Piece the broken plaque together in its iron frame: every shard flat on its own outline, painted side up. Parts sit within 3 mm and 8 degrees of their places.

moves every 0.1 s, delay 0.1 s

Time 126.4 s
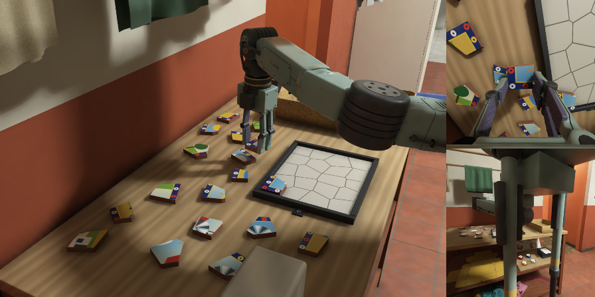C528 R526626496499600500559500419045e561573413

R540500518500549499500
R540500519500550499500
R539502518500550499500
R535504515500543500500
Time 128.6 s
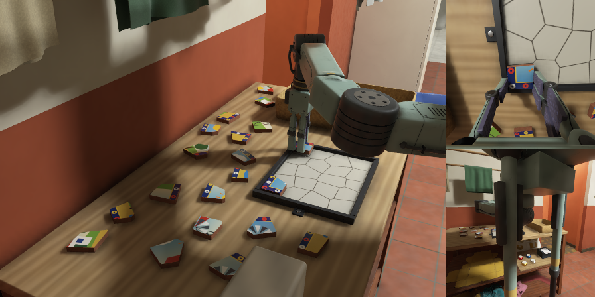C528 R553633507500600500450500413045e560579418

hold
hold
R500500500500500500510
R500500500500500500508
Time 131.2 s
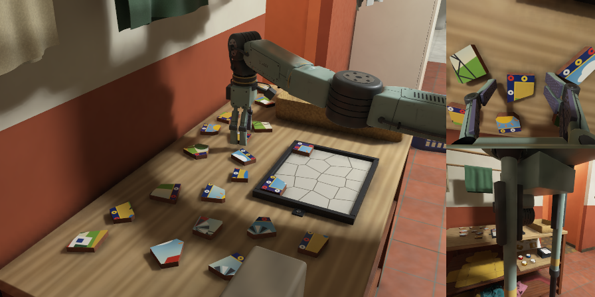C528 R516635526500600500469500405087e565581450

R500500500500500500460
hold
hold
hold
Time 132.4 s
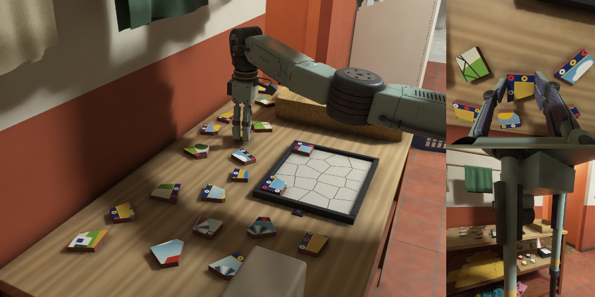C528 R519630525500600500469500405050e564577445

R549489474500503500500e490497450
R556495470500503499500
R560498469499503498500
R560500469499503498500
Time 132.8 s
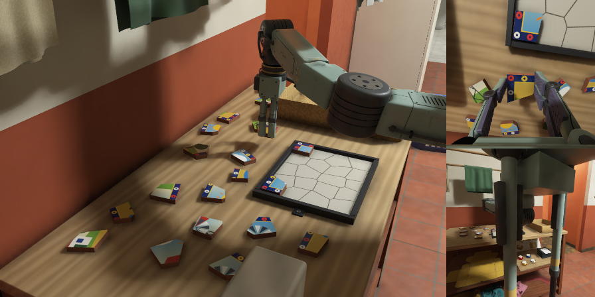C528 R540626513499600501465500406050e561576424

R559500469499503499500
R558500469500503499500
R560499469500503498500
R560501469499503498500
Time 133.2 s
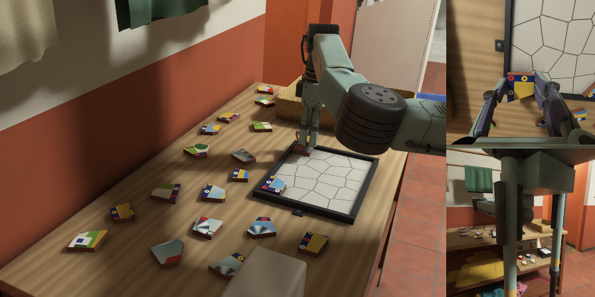C528 R565626501498600501461500408050e562575409

R558502470499503499500
R548505475
R535507482500502499500
R521507490
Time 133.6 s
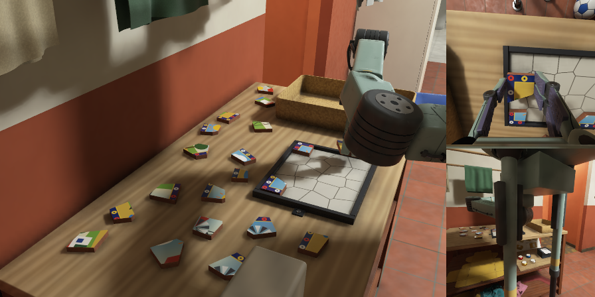C528 R586627489499600500458500409050e563575402

R509505496
R502503499499500499500
hold
hold
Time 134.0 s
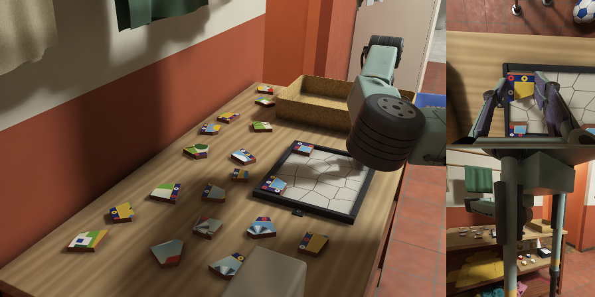C528 R590629487500600500457500410050e563575401

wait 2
R500501500
R500502500
R500504500
R500505500
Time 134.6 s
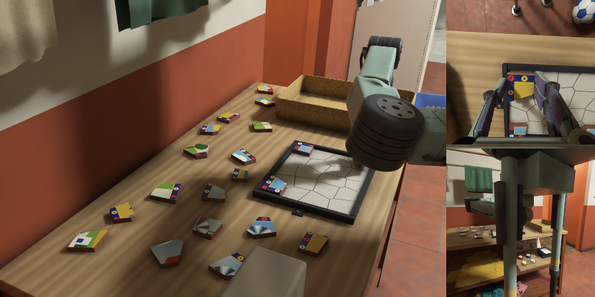C528 R590630487500600500457500410050e563576402

R500506500
R500506500
R500505500
R500504500
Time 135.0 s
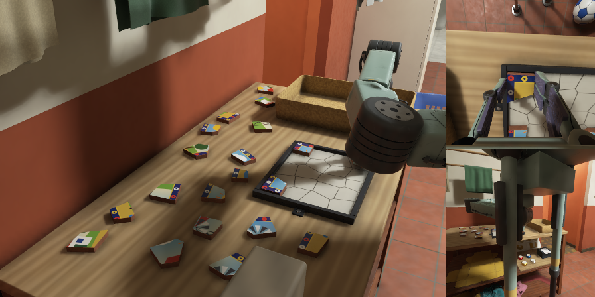C528 R590632487500600500457500410050e563577401

hold
R500501500
hold
hold
R500500500500500500510
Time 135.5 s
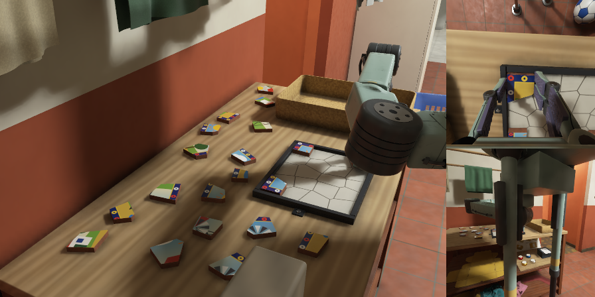C528 R590633487500600500457500410050e563577401

R500500500500500500509
hold
hold
hold
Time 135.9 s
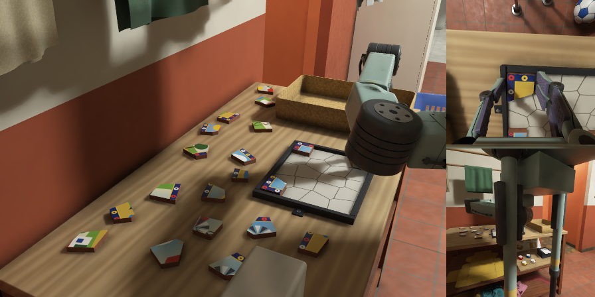C528 R590633487500600500457500410059e563577401

hold
R499496500
R495492499500499500500
R480489497500497500500
R464488495500495500500
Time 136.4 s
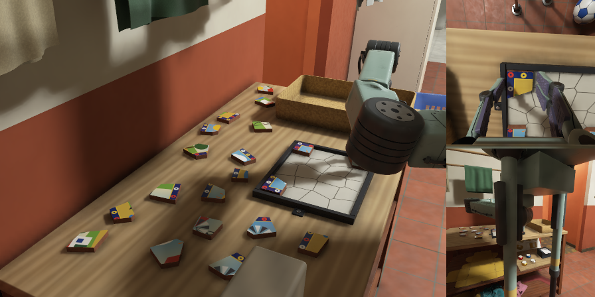C528 R587630487500600500459500409059e563576400

R447492492500493500500
R438496491500492500500
R431499490500491500500
R431500490500491500500
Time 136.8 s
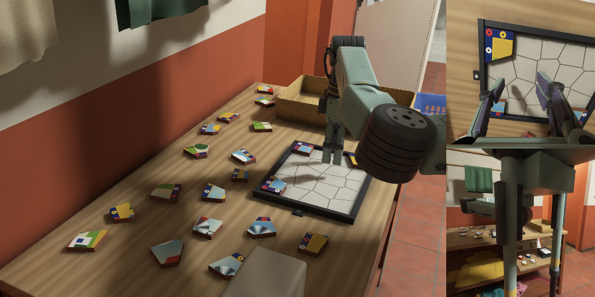C528 R562628483501600500469500405059e565577393

R431501489500491501500
R431501490500491501500
R431501490500491501500
R433501491500491501500
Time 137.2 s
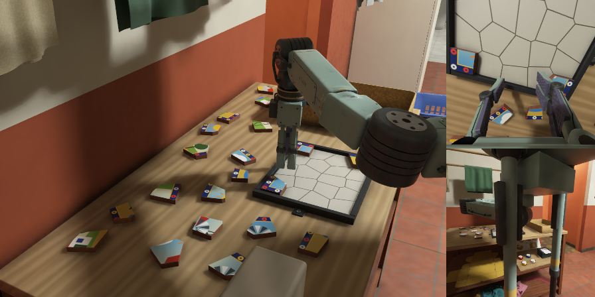C528 R533628479501600500482500402059e564578395

R444504492500492502500
R458508494500494502500
R477513497
R490515500
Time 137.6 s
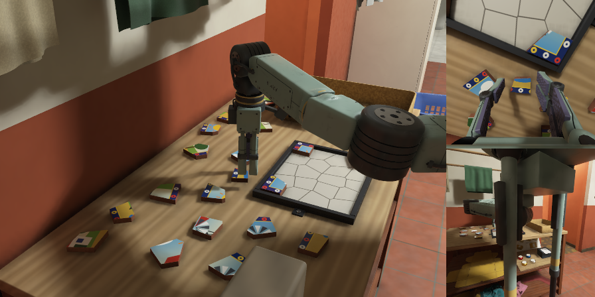C528 R515631476501600500491500400059e563579400

R498514501
R500510501
hold
hold
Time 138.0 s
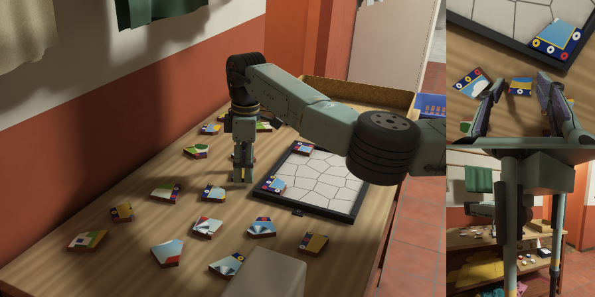C528 R514635476500600500491500400059e562581400

hold
R500500500500500500475
hold
hold
hold
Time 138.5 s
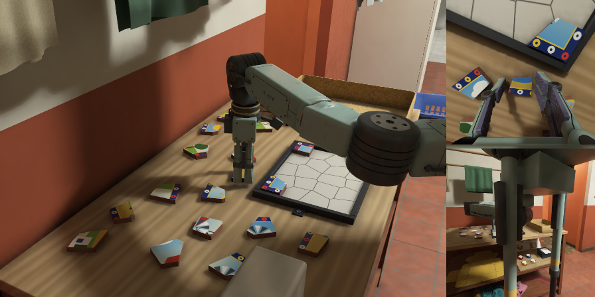C528 R514635476500600500491500400048e562581400

hold
hold
hold
hold
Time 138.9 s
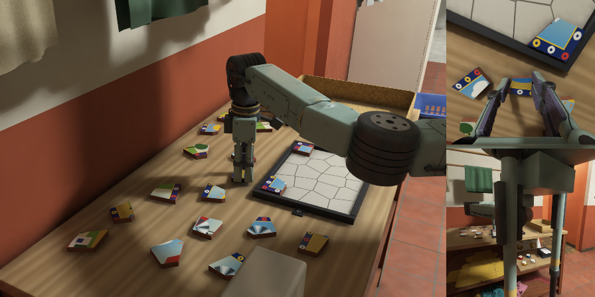C528 R514635476500600500491500400041e562581400

R500499500500500500490
R500494500
R501488500500498500500
R507481499500490500500
R515478497500480500500
